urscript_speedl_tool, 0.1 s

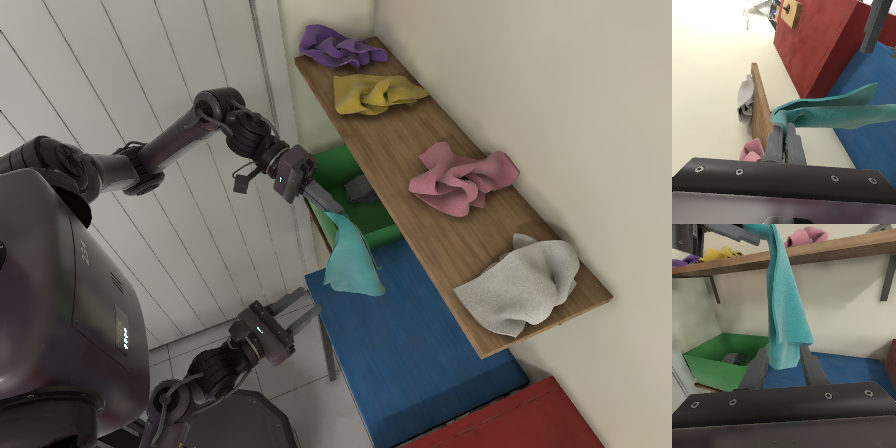R -91 744 383, 73 9 68, 68 -1 -73, 40. L -31 592 485, 73 37 -57, -29 93 23, 3. Base. Camera 1800, -4 79 61, 100 5 0

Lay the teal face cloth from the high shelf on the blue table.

speedl(in_tool([0.008, -0.043, 0.058, -0.37, -0.01, 0.03]), a=5) # right
rq_move(162) # right
speedl(in_tool([0.000, 0.000, 0.000, 0.00, 0.00, 0.00]), a=5) # left
rq_move(254) # left
set_base([0.000, 0.000, 0.00])
